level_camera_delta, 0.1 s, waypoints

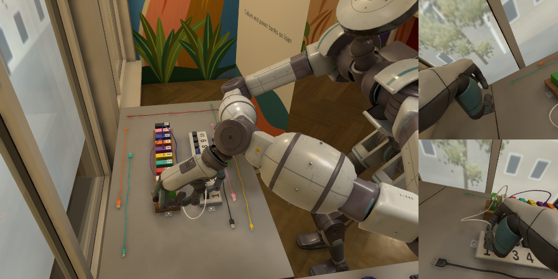R -12 830 768, -6 92 -38, -100 -6 1, 0, tips 23 46 134, 28 67 137, 9 56 78. L -80 641 541, -11 99 -7, 95 12 27, 6, tips 24 -39 134, 26 -77 135, 9 -55 93. Base. Camera 880, 0 61 79, 100 0 0

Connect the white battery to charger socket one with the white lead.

R500507500501500500501t505527483i505474481m500500500 L499501500501500499499t500500500i500500500m499499499 B500500500
